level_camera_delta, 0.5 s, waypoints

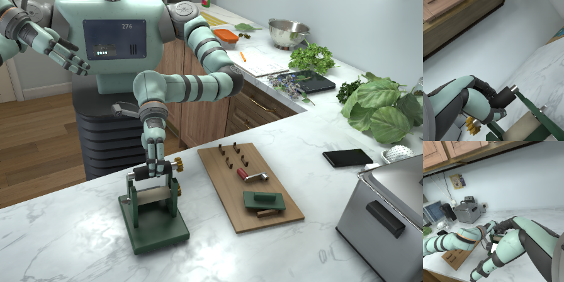R -258 285 674, 69 57 43, 49 7 -87, 81, tips 13 -10 103, 18 89 104, 3 90 105. L -81 461 527, 6 87 -49, -33 48 82, 22, tips 14 -21 105, 18 -56 105, 4 -55 105. Base. Camera 621, 6 58 82, 100 -10 0

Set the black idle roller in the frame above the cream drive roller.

R500500500500500500500 L499512500511500500485t502481495i499513496m500505498
